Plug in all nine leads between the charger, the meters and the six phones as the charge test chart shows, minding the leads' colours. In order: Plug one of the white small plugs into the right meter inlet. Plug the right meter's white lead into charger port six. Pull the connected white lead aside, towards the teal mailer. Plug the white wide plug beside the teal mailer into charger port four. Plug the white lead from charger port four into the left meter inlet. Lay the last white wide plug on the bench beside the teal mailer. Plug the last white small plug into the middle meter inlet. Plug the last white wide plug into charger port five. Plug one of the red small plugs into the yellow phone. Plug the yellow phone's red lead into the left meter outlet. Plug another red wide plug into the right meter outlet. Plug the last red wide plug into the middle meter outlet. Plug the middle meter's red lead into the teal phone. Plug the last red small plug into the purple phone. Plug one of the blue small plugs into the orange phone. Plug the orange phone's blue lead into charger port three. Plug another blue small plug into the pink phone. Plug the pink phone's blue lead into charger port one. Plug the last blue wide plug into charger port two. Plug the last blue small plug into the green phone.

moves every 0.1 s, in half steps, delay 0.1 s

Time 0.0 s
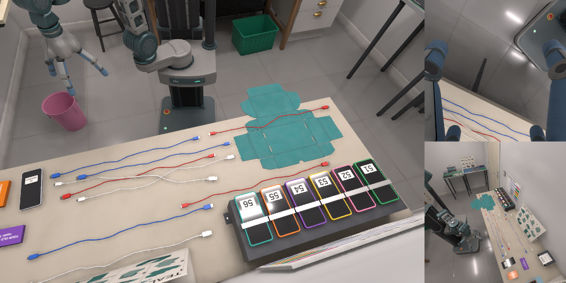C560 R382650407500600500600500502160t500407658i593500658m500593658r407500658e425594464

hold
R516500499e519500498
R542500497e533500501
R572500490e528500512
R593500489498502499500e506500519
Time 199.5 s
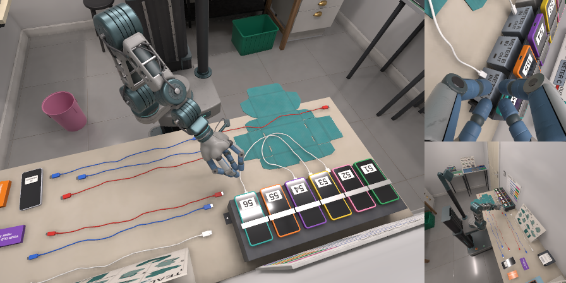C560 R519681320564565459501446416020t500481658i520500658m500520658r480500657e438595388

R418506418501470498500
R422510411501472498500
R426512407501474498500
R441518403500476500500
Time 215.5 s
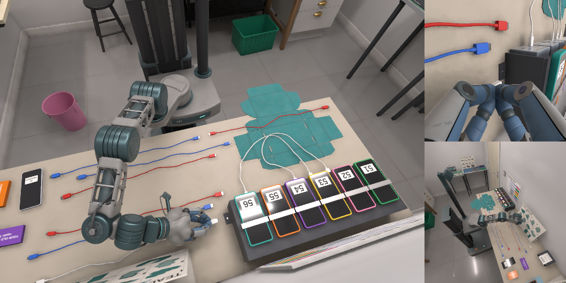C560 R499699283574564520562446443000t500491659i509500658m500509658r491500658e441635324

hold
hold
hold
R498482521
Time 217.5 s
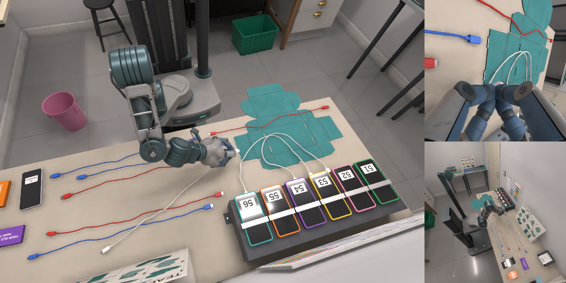C560 R524697349570564532571446455000t500491659i509500658m500509658r491500658e455601358

R484550492500522500500e483518485
R479530485500518500500e478516491
R486520488500512500500
R491516491499508502500
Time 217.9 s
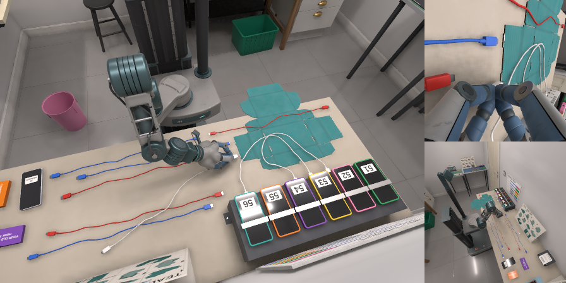C560 R521705347573564524565446447000t500491659i509500658m500509658r491500658e452604355

R492512494499506502500
R496506496500504500500
hold
hold
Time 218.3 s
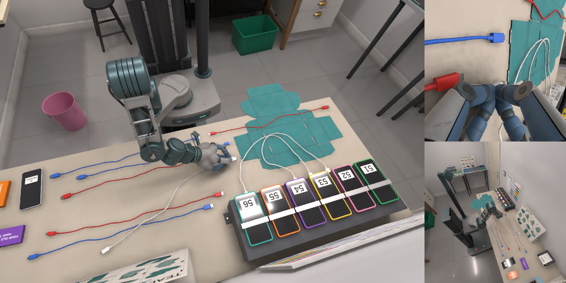C560 R520706347573564521563446445000t500491659i509500658m500509658r491500658e451605354

Ri458500464m500459465r541500465
Rt500521484i469500475m500469476r531500476
Rt500503495i492500492m500492492r508500492
Rt500489499i510500499m500510499r490500499
Rt500488500i512500500m500512500r488500500
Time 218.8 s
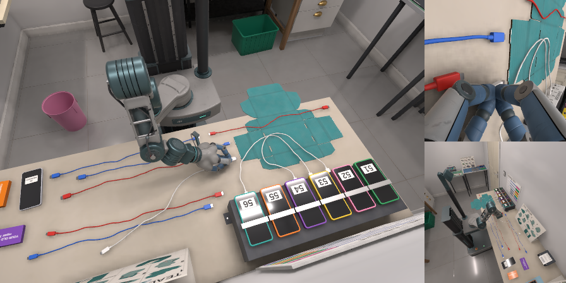C560 R520707346573564521563446445002t500489657i510500657m500511657r490500657e451605354

R500500500
hold
Rm500502500
Rt500497501r497500501
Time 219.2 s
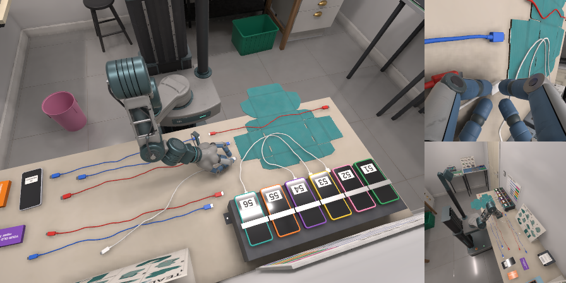C560 R520706346573564521563446445022t500480657i521500658m500521657r481500657e451605354

Rt500496501
R500500500r496500501
R498490499t500496502
R496480500500502500500t500498501i499500500r498500501
R490464497498506499500t500507497i489500495m500490495r511500495e476484539
R481452493500510500500t500515493i479500489m500480490r522500489e463480555
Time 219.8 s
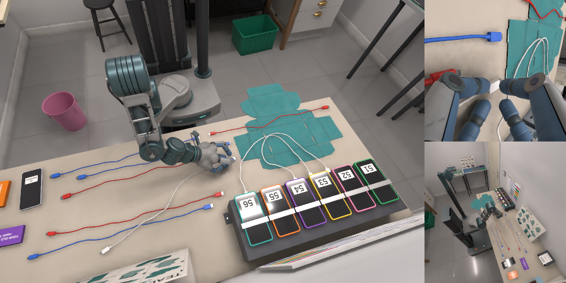C560 R520704346574565520563446444025t500477658i521500658m500521657r478500658e449603359

R466434487500520500500t500504499i495500498m500495499r505500498e450472578
R455426482500530500500t500505498i492500496m500492496r507500496e440470597
R449428481500536500500t500494504i509500505m500508505r491500505e439474603
R446440479501538498500m500507503e445482595
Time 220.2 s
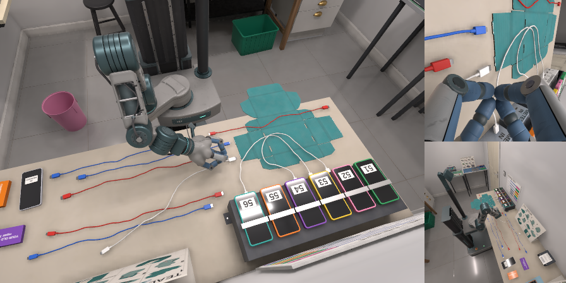C560 R512690343576565507553446435007t500486654i511500653m500512654r489500653e437597378

R444462474501538498500e453490579
R443478471500538500500
R444488469500538500500
R446494468500540500500i501500500e476498553
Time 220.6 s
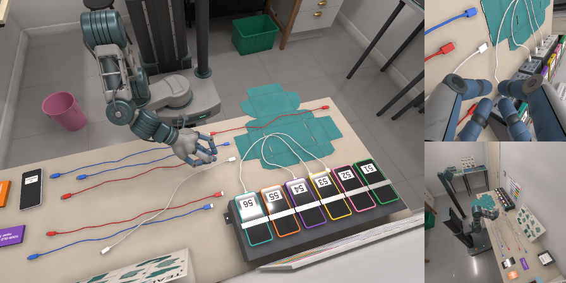C560 R501682337575565486532446422019t500481658i519500658m500519657r481500657e430595393

R445496468500540500500e477500551
R443494471498540499500e482500549
R446494468498540499500e488496546
R447498467500538500500e489500539
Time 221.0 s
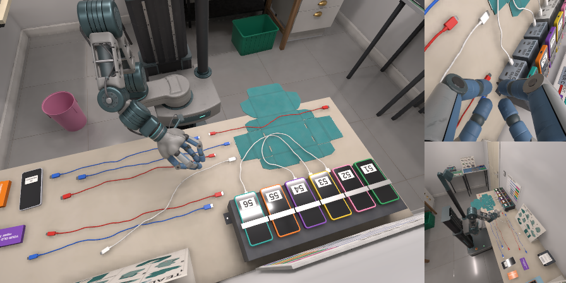C560 R489681330568564465508446417020t500481658i519500658m500519657r481500657e426595403

R447498467500538500500
R446496468500540500500
R448496465499540502500
R446498464499540502500
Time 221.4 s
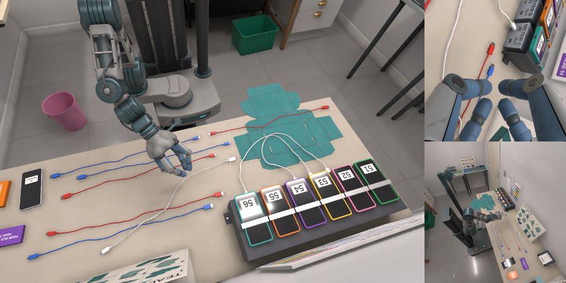C560 R477681322556564447484446417020t500481658i519500658m500519657r481500657e424594409

R448498465500540500500
R449498463500540500500
R450498461500538500500
R450500461500538500500
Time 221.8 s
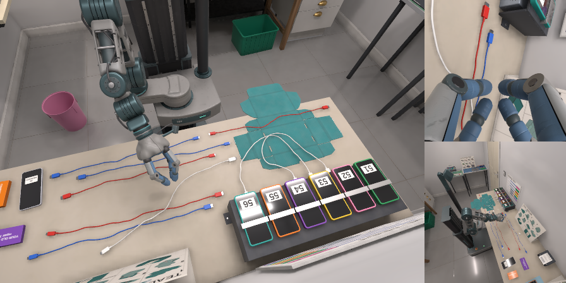C560 R466680314539564434462446425020t500481658i519500658m500519657r481500657e425594411

R450500461499540502500
R450500461499540502500
R450500461500540500500
R451502460500540500500
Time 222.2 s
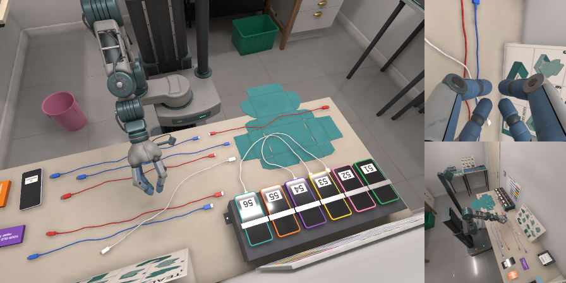C560 R454680306519564426442446439020t500481658i519500658m500519657r481500657e426594408

R454506459499540502500e522508466
R455508460499540502500
R456510462499540502500
R458510459500540500500
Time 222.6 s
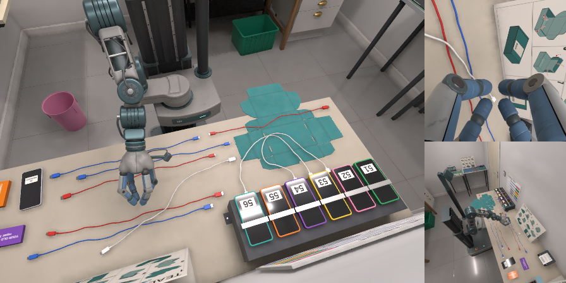C560 R444681297497564423427446458020t500481658i519500658m500519657r481500657e430596400

R458514459500540500500
R457514460500540500500
R460516460501540503500
R460518460501540503500
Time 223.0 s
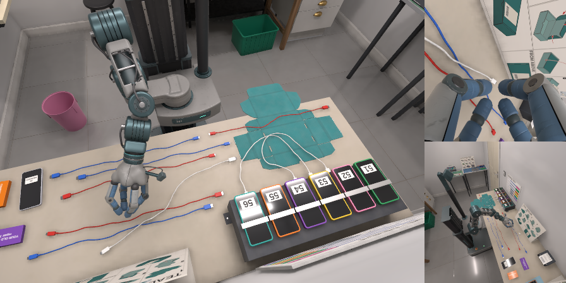C560 R434684289476564427418446480020t500481658i519500658m500519657r481500657e436599388

R462518460500540500500
R460520460500540500500
R462522460499540502500
R462522460499540502500
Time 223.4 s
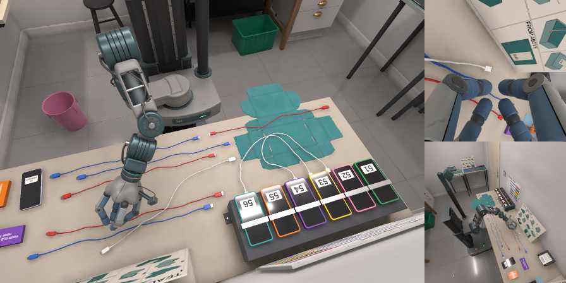C560 R425687281456564437416446504020t500481658i519500658m500519657r481500657e443605373

R463520461500538500500
R465520462500536500500
R473516469499530502500
R480512477499522502500
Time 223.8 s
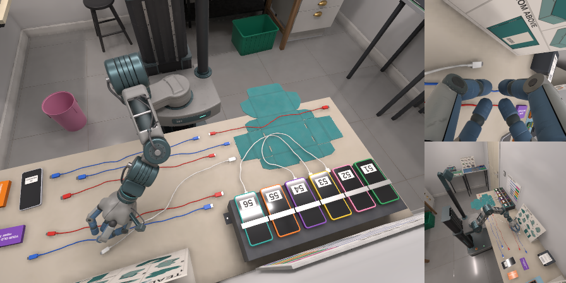C560 R417692273441564452420446526020t500481658i519500658m500519657r481500657e449613358

R489506490
R495502497500504500500
R500500500
hold
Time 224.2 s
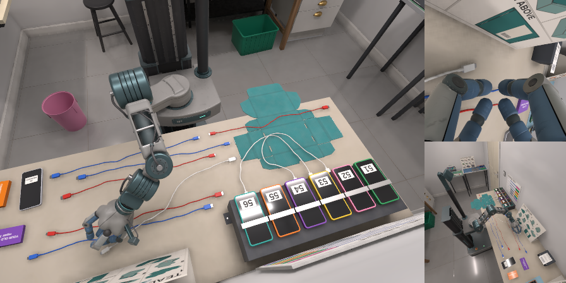C560 R415693271437564456422446533020t500481658i519500658m500519657r481500657e450615355

hold
R510514494t500503499i496500499m500498499r503500499
R518530487500502500500t500509496i487500494m500488495r513500494
R523542480500504500500t500504498i495500498m500496498r505500498
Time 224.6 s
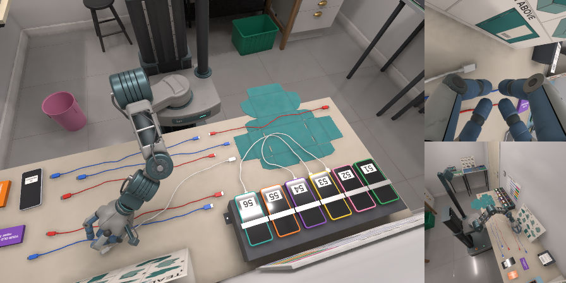C560 R416695270437564456422446533018t500482657i518500657m500519657r482500657e451617352

R521544481500506500500t500509496i487500493m500487494r513500493
R512538486t500499501i501500501m500501501r499500501
R505532489500502500500t500505498i491500496m500492496r508500496
R500522496t500500501i499500500m500499500r501500500
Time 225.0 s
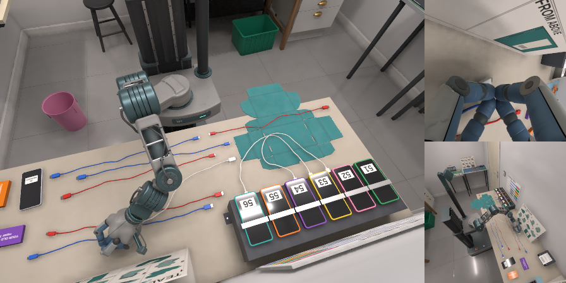C560 R420703267435564459424446535006t500487655i511500654m500513655r489500654e455623346

R501516498t500496502i505500503m500504503r495500503
R500508500t500496502i506500503
R498504499
R500502500
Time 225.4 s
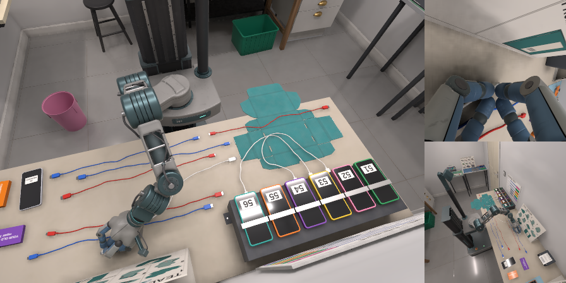C560 R420706266435564459424446535012t500484657i515500657m500515657r485500657e456624345

hold
R500500500t500504500i496500500m500495500r504500500
hold
Rt500505500i496500500m500495500r504500500
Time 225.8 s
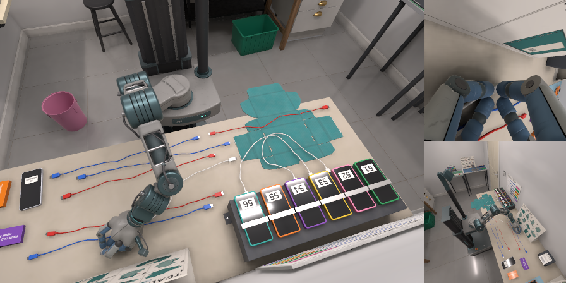C560 R420707266435564459424446535008t500487657i514500657m500513658r486500657e456624345

Rt500505500i496500500m500495500r504500500
Rt500505500i495500500m500495500r505500500
Rt500506500i495500500m500494500r505500500
Ri493500499m500494499r507500499
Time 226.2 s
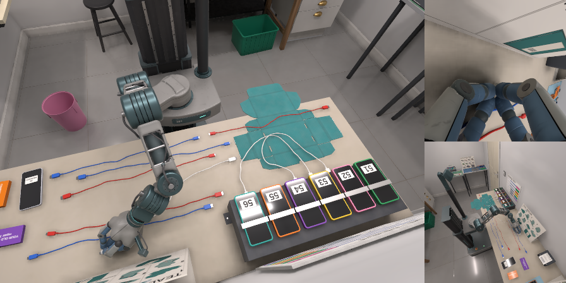C560 R420706266435564459424446535003t500489659i512500659m500511659r488500659e456624345

Rt500509495i488500494m500487493r512500494
Rt500520487i471500481m500470480r528500481
Rt500522486i467500478m500466477r532500478
Rt500519489i472500482m500471481r528500482
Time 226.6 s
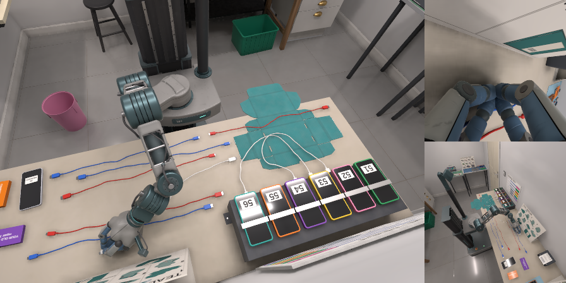C560 R420706266435564459424446535000t500492658i510500659m500509659r490500658e456624345

Rt500520488i471500481m500471480r528500481
Ri471500480m500470479r529500480
Rt500521487i470500479r530500479
Ri469500479m500468478r531500479
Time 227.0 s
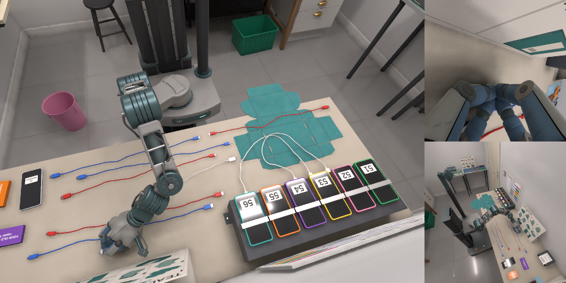C560 R420706266435564459424446535000t500492658i510500659m500509659r490500659e456624345

Rt500522486i468500478m500468477r532500478
Ri468500477m500467476r532500477
Rt500523485i467500476r533500476
Ri466500476m500466475r534500476
Rt500524485i465500475m500465474r535500475
Rt500525484i465500474m500464473r535500474
Ri464500473m500464472r536500473
Rt500526483i464500472m500463471r537500472
Ri463500471r537500471
Rt500527482i462500471m500462470r538500471
Ri462500470m500461469r539500470
Rt500524483i465500473m500465472r535500473
Rt500512491i480500486m500480486r520500486
Rt500497498i499500496m500500496r501500496
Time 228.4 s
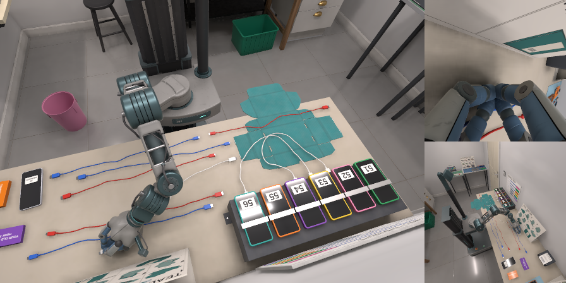C560 R420706266435564459424446535000t500491658i510500658m500509659r490500658e456624345

Rt500492500i507500499m500508499r493500499
hold
R500498500
hold
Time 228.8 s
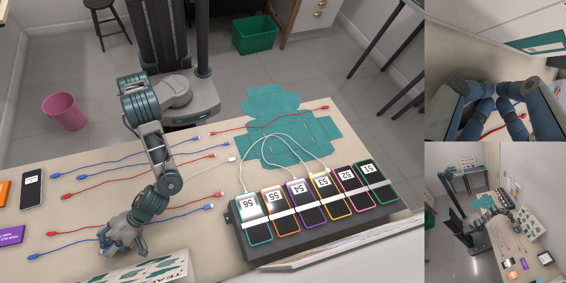C560 R420706266435564459424446535013t500484658i516500657m500516657r484500657e456624345

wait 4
R500502500
Rt500506500i495500500m500495500r505500500
hold
Rt500506500i495500500m500495500r505500500
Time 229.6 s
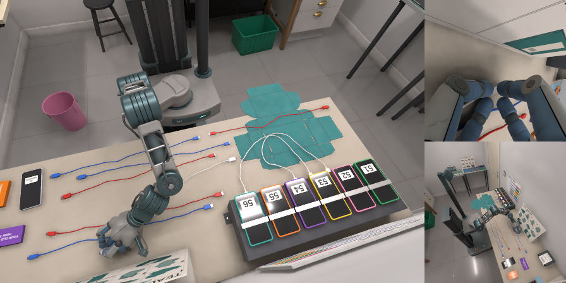C560 R420707266435564459424446535010t500486658i515500658m500515658r485500658e456624345

Rt500506500i495500500m500494500r505500500
Rt500506500i494500500m500494500r506500500
Rt500505499i494500499m500493499r506500499
Rt500508496i489500495m500489495r510500495
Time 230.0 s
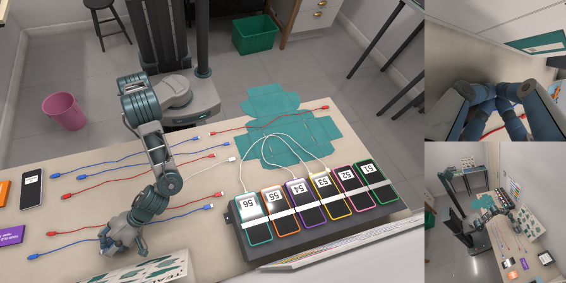C560 R420707266435564459424446535002t500491659i512500659m500511659r489500659e456624345

Rt500516491i478500487m500478487r521500488
Rt500517490i476500485m500476485r523500486
Rt500517490i476500485m500476485r523500486
Rt500517490i476500485m500476485r523500485
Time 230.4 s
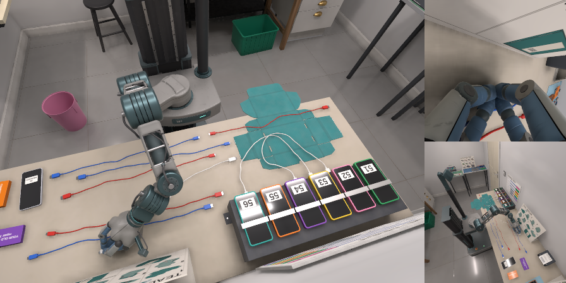C560 R420707266435564459424446535000t500492659i511500659m500509659r490500658e456624345

Ri475500484m500475484r524500484
Rt500518489i474500484r525500484
Rt500519489i473500483m500474483r526500483
Rt500519488i473500482m500473482
Rt500520488i472500482r527500482
Ri471500481m500472481r528500481
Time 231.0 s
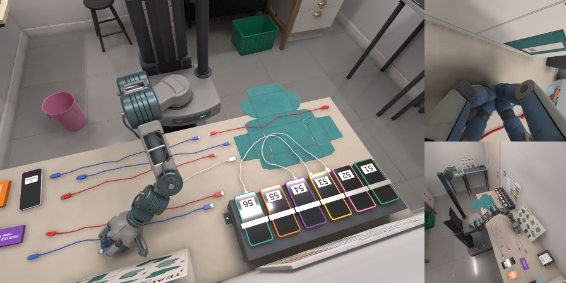C560 R420707266435564459424446535000t500492659i511500659m500509659r490500658e456624345

Rt500521487i470500480m500471480r529500480
Ri470500479m500470479r530500479
Rt500522486i469500479
Ri468500478m500469478r531500478
hold
Rt500514490i477500485m500478485r522500485
Rt500499496i495500494m500497494r504500494
Rt500487500i508500499m500510499r491500499
Rt500488500i510500499m500511499r490500500
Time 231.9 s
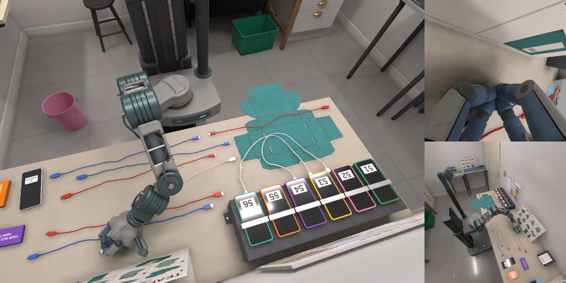C560 R420707266435564459424446535001t500491657i511500658m500510657r489500657e456624345

Rm500509501
hold
hold
Rt500497501r497500500
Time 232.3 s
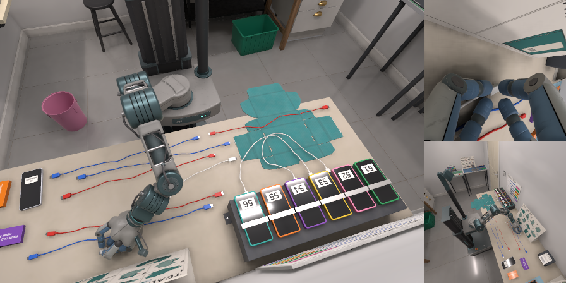C560 R420706266435564459424446535020t500481657i521500657m500520658r481500657e456624345

hold
R500498500t500498500m500499499r499500500
R500492500t500499500i499500499m500498499
R501482503t500504499i494500498m500493497r506500498
R500468513t500509496i488500494m500487494r512500494
R500458522t500513494i482500490m500482490r519500490
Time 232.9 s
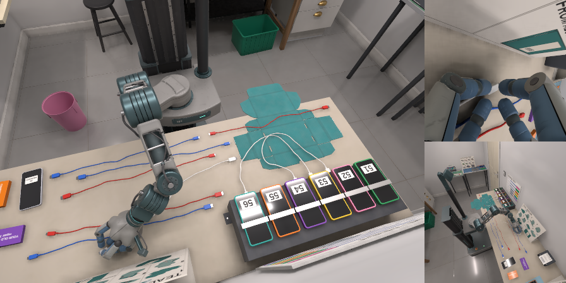C560 R420704267436564459424446535016t500482656i518500656m500516656r483500656e455621347

R498456530t500497501i504500502m500505502r496500502
R496462530t500493504
R497476519
Rm500505502
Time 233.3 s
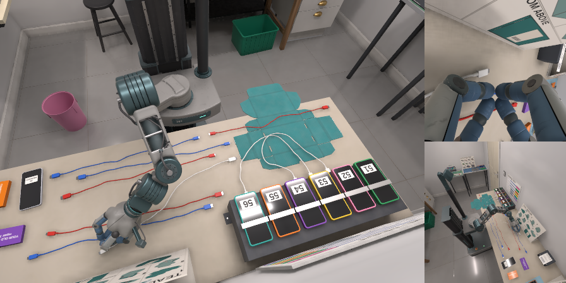C560 R419695272436564458423446535015t500482657i517500656m500516656r483500656e453615353

Rm500502501r498500501
hold
hold
R502514487500506500500
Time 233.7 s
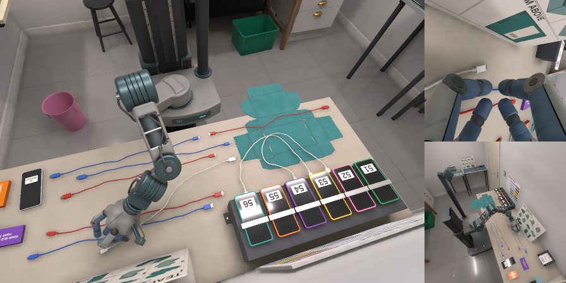C560 R419695273436564459424446535020t500481658i519500657m500519657r481500657e453615353

R502528474500512500500
R503538468500514500500
R500538473500514500500
R497532483
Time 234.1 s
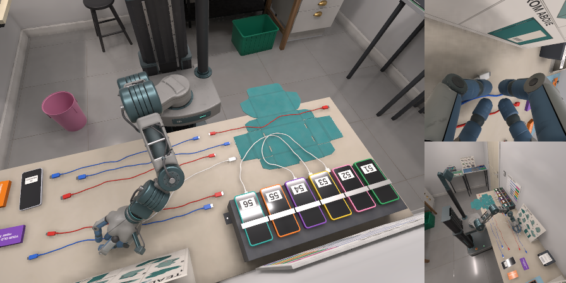C560 R420701268433564464427446541020t500481658i520500657m500519657r481500657e458623344

R497526487500504500500
R496518494
R498512499
R500506500
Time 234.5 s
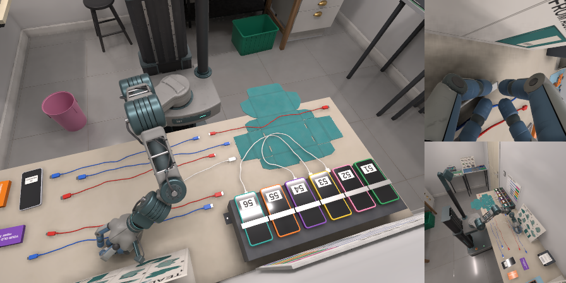C560 R419706266431565467428446543020t500481658i520500657m500519657r481500657e458626341

hold
R500502500
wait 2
R500500500t500504499i495500498m500494498r505500498
R500498500t500513493i481500490m500481490r519500490
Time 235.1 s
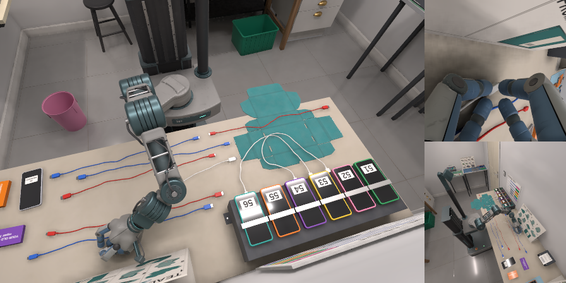C560 R419706266431564466428446543019t500481657i519500657m500519657r481500657e458626341

Rt500520488i470500481m500470481r530500481
Rt500518489i473500482m500473482r527500482
R500500500t500494504i507500505m500506505r493500505
Rt500499501i499500500m500498499r502500499
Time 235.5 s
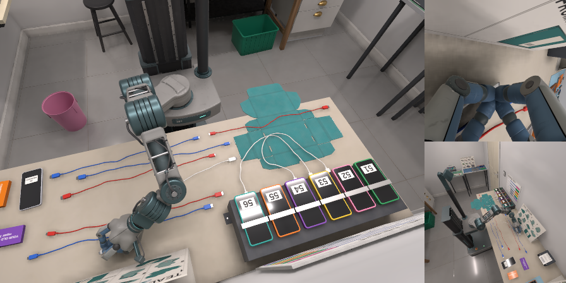C560 R419706266431565466428446543001t500490653i509500652m500510653r491500653e458626341

Rt500507496i487500493m500486492r514500492
Rt500497502i504500502m500504502r496500502
hold
R500502500i506500503
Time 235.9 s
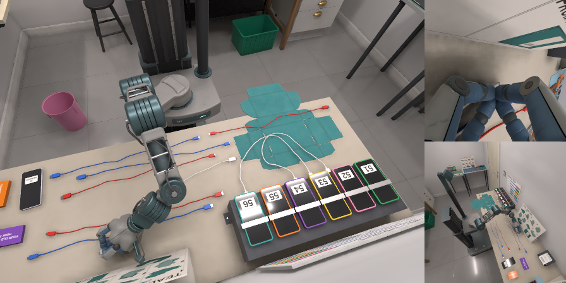C560 R419706266431565466428446543006t500487656i512500655m500512655r488500655e458626341

Ri503500502
Rr498500501
Rt500502501i499500501m500499501r501500501
Rt500505500i495500500m500496500r504500500
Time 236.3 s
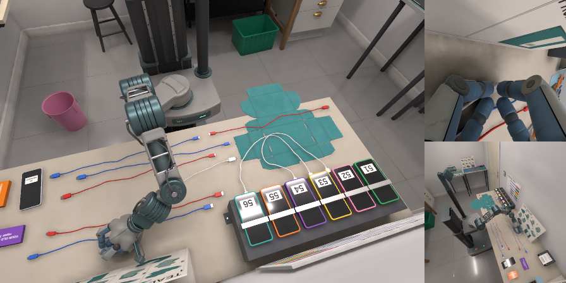C560 R419706266431564466428446543013t500484658i516500658m500516657r484500657e458626341

Rt500505500m500495500
Rt500506500i495500500m500495500r505500500
Rt500506500i495500500m500495500r505500500
Rt500506499i494500500m500494500r505500500
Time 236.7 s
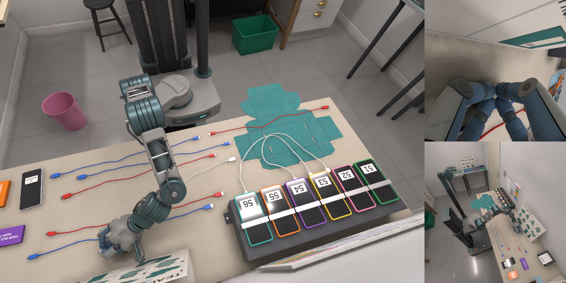C560 R419706266431565466428446543004t500489659i512500658m500512658r488500658e458626341

Ri493500499m500494499r506500499
Rt500511494i486500492m500486493r513500493
Rt500522486i470500479m500470479r529500480
Rt500531478i458500465m500458465r542500466
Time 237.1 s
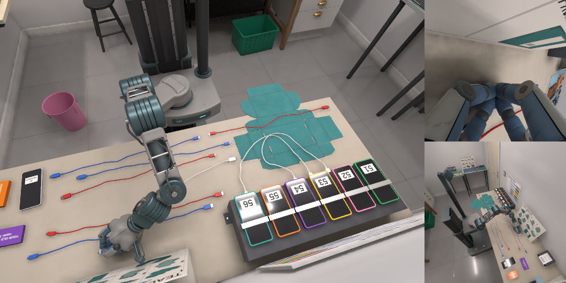C560 R419706266431565466428446543000t500491658i510500659m500509658r490500658e458626341

Rt500532477i457500463m500458463r542500464
Ri458500464
Rm500459465
hold
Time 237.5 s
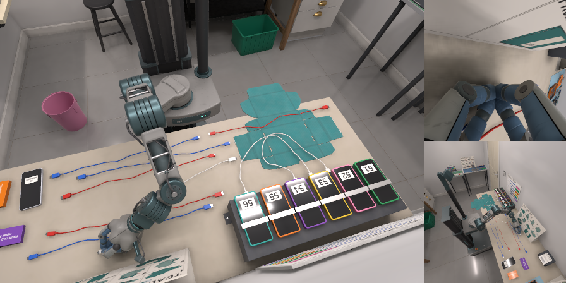C560 R419706266431565466428446543000t500492658i509500658m500508658r490500658e458626341

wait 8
R500498500
R500496500
R500492500
R500488500
R502480505
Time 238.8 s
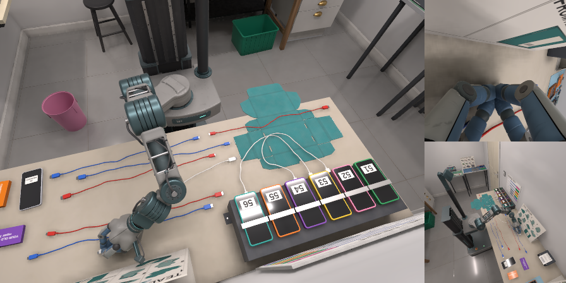C560 R419705266431565466428446543000t500492658i509500658m500508658r490500658e458626341

R504472511
R506466514
R507468517
R505480512
